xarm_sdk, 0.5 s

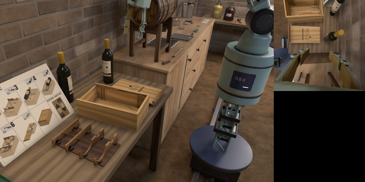R 253 -703 340, 14 -13 -98, -16 -98 11, 94. Camera 1475 -88 730, -78 -36 -52, -44 90 3
arm.set_servo_cartesian([253.2, -702.5, 339.9, 173.8, -9.2, -8.0])
arm.set_gripper_position(456)

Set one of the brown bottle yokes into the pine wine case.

arm.set_servo_cartesian([367.1, -662.7, 302.5, 176.9, -10.7, -5.8])
arm.set_gripper_position(172)
